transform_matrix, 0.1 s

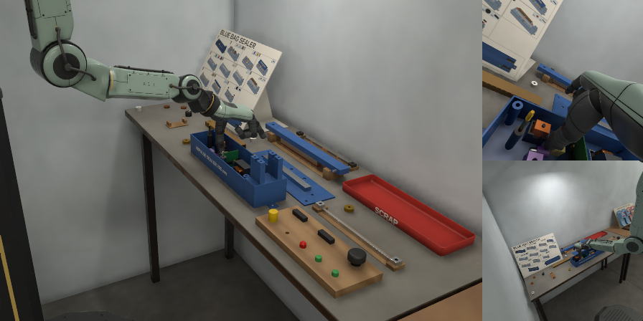R 582 6 50, 25 1 -97, 94 -24 24, 79, tips 19 -10 147, 19 125 148, 8 52 89, -13 49 80. Base. Camera -225 -1154 671, 51 74 -43, 83 -56 2
matrix: 0.229 0.940 0.252 0.582 0.971 -0.239 0.009 0.006 0.068 0.242 -0.968 0.050; gripper: 0.079; thumb: 0.019 -0.010 0.147; index: 0.019 0.125 0.148; middle: 0.008 0.052 0.089; ring: -0.013 0.049 0.080
base: 0.000 0.000 0.000

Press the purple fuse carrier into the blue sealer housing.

matrix: 0.225 0.941 0.254 0.582 0.972 -0.235 0.008 0.006 0.067 0.245 -0.967 0.046; gripper: 0.077; thumb: 0.018 -0.008 0.147; middle: 0.007 0.053 0.089
